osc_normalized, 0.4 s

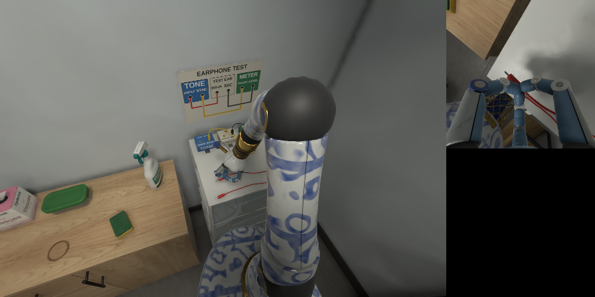R 424 68 58, 0 35 -94, 26 -90 -34, 1, tips 0 -8 129, 9 3 132, -9 2 133. Base. Head -9 48. Camera 18 139 693, 66 -10 -74, -16 -99 0

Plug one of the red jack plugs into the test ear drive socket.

[0.164, -0.033, 0.179, -0.083, -0.344, 0.287, 1.00, 0.000, 0.000, 0.000, 0.000, 0.000, 0.000, 0.000, 0.000, 0.000, 0.000, 0.000, 0.000, 0.000, 0.000]
